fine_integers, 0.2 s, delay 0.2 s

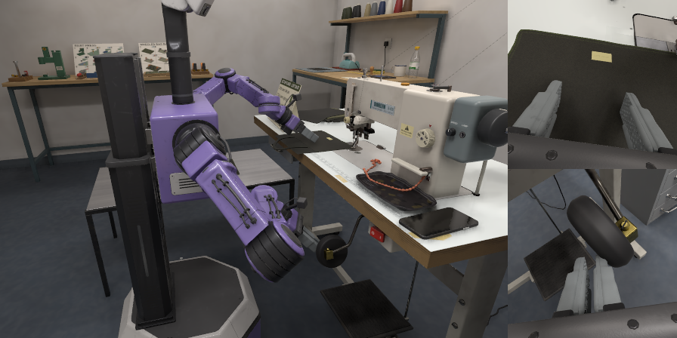R 391 -229 549, 68 -33 -65, -44 -90 -1, 11. L 522 137 780, 79 -1 -61, -1 -100 0, 70. Base. Camera 21 -959 1127, 22 90 -38, 97 -25 -1
39057,-22900,54923,26307,-6263,12110,1068,52199,13650,78022,28096,-165,13894,7000,0,0,0

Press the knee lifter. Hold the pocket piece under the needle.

39133,-20329,55740,25997,-6423,12142,1293,52136,13713,77617,28177,-146,13757,7000,3,0,2
